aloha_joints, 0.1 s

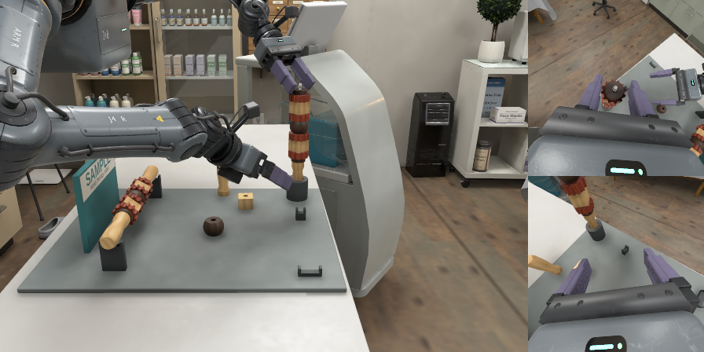R joints 17 66 -56 133 -12 -31 -123, 400 -126 129, 58 55 -60, 70 -71 2, 94. L joints 98 49 -103 130 -36 -23 -69, 475 34 287, 49 -58 -64, -76 -65 0, 48. Torso joints 477. Camera 384 -1022 476, 1 93 -36, 100 -1 0
[1.715, 0.854, -1.798, 2.264, -0.620, -0.400, -1.208, 0.51, 0.296, 1.147, -0.984, 2.325, -0.216, -0.540, -2.154, 1.00, 0.477]

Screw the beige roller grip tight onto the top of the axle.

[1.720, 0.901, -1.796, 2.308, -0.628, -0.398, -1.213, 0.51, 0.263, 1.096, -1.001, 2.303, -0.130, -0.537, -2.243, 0.60, 0.477]
